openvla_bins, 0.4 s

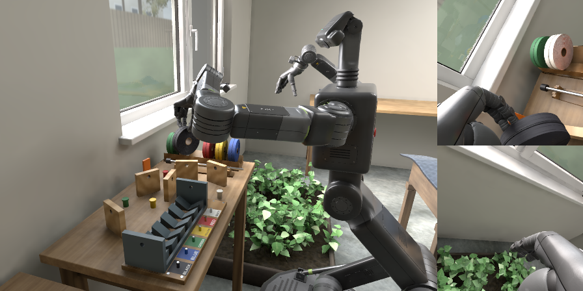R 351 -276 1508, -1 95 32, -62 -26 74, 96, tips 15 -12 123, 21 106 124, 4 106 125, -13 107 122, -28 104 102. L -122 -70 1091, -17 96 24, 66 29 -69, 25, tips 15 -27 124, 24 -67 125, 6 -67 125, -10 -43 56, -22 -42 51. Base. Camera 534, 1 -94 -33

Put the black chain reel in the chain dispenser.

128 128 128 128 128 128 255 128 128 128 128 128 128 128 128 128 128 128 128 128 128 128 120 152 55 127 170 142 28 128 128 128 128 128 128 128 128 128 128 128 128 128 128 128 128 128 128
